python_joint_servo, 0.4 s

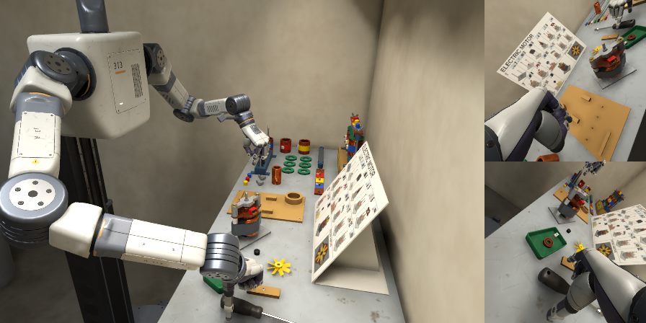R joints 43 51 -67 77 104 -52 -79, 514 -273 47, 4 -1 -100, 14 99 -1, 71, tips 15 -12 123, 15 105 124, 6 43 75, -10 40 66, -22 39 59. L joints 1 47 -13 123 47 -69 3, 444 252 163, -3 1 -100, -87 49 3, 0, tips 21 -43 80, 18 -44 123, 6 -44 74, -10 -41 66, -22 -39 60. Torso joints 906. Base. Camera 668 -846 644, -22 89 -39, 97 24 -1
right.servo_j([0.746, 0.898, -1.168, 1.339, 1.811, -0.916, -1.370])
right.gripper.move(0.071)
right.move_thumb(0.015, -0.012, 0.123)
right.move_index(0.015, 0.105, 0.124)
right.move_middle(0.006, 0.043, 0.075)
right.move_ring(-0.010, 0.040, 0.066)
right.move_little(-0.022, 0.039, 0.059)
left.servo_j([0.021, 0.827, -0.222, 2.145, 0.814, -1.205, 0.060])
left.gripper.move(0.000)
left.move_thumb(0.021, -0.043, 0.080)
left.move_index(0.018, -0.044, 0.123)
left.move_middle(0.006, -0.044, 0.074)
left.move_ring(-0.010, -0.041, 0.066)
left.move_little(-0.022, -0.039, 0.060)
torso.move(0.906)
base.move(0.000, 0.000, 0.000)

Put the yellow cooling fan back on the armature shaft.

right.servo_j([0.638, 0.870, -0.956, 1.383, 1.674, -1.014, -1.298])
right.gripper.move(0.048)
right.move_thumb(0.015, 0.006, 0.120)
right.move_index(0.015, 0.092, 0.125)
right.move_ring(-0.010, 0.041, 0.066)
right.move_little(-0.021, 0.039, 0.059)
left.servo_j([0.021, 0.828, -0.221, 2.147, 0.815, -1.207, 0.061])
left.move_thumb(0.021, -0.044, 0.080)
left.move_index(0.018, -0.046, 0.123)
left.move_little(-0.022, -0.039, 0.059)
torso.move(0.905)
